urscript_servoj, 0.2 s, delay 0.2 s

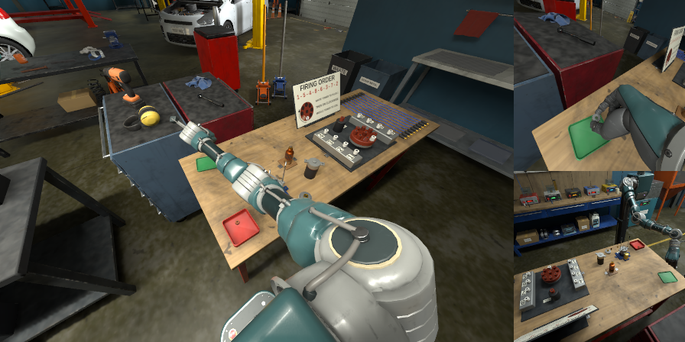R joints 53 10 -23 45 -9 -65 89, 791 -234 982, 38 17 -91, 40 -92 -1, 5, tips 16 32 125, 16 60 126, 7 44 66, -10 42 59, -22 41 54. Torso joints 836. Base. Head -38 50. Camera 116 -51 1553, 50 -39 -77, -62 -79 0
servoj([0.9267, 0.1705, -0.3947, 0.7886, -0.1567, -1.1363, 1.5610])
rq_move(241)
set_thumb([0.016, 0.032, 0.125])
set_index([0.016, 0.060, 0.126])
set_middle([0.007, 0.044, 0.066])
set_ring([-0.010, 0.042, 0.059])
set_little([-0.022, 0.041, 0.054])
set_torso([0.836])
set_base([0.000, 0.000, 0.0000])
set_head([-0.6636, 0.8736])

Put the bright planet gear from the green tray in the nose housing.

servoj([0.9127, 0.2059, -0.3612, 1.0159, -0.1495, -1.3551, 1.5274])
rq_move(255)
set_thumb([0.016, 0.038, 0.123])
set_index([0.016, 0.055, 0.124])
set_middle([0.007, 0.044, 0.067])
set_ring([-0.011, 0.042, 0.059])
set_little([-0.021, 0.041, 0.054])
set_base([0.000, 0.000, -0.0001])
set_head([-0.6614, 0.8733])
